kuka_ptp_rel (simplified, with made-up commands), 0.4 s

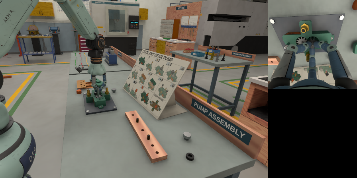R joints -38 25 110 -6 40 -15, 346 285 73, -3 0 -100, 54 84 -2, 6, tips 0 -11 147, 11 6 146, -9 5 146. Torso joints 274. Base. Camera 263 -536 409, 32 87 -38, 94 -33 2

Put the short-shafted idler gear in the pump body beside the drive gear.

PTP_REL {A1 0.10, A2 0.98, A3 0.16, A4 -0.14, A5 -1.14, A6 0.08}
GRIP(0.0)
